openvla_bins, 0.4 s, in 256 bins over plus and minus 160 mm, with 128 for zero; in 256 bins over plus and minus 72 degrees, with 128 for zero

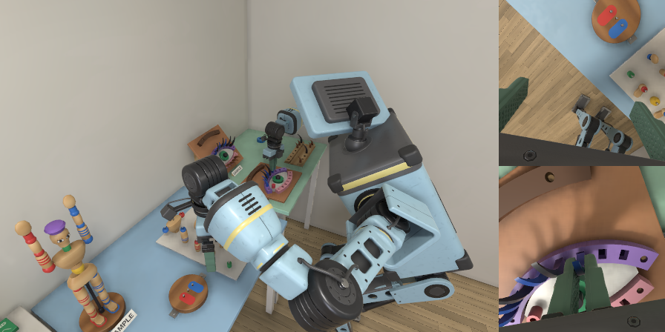R 120 9 1302, 0 85 53, 69 -39 61, 8. L -91 196 626, -1 85 53, -9 -53 85, 110. Base. Camera 1492, -1 -85 -53

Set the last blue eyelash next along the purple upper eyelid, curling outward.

128 135 132 128 128 128 0 128 128 128 128 128 128 255 128 128 128
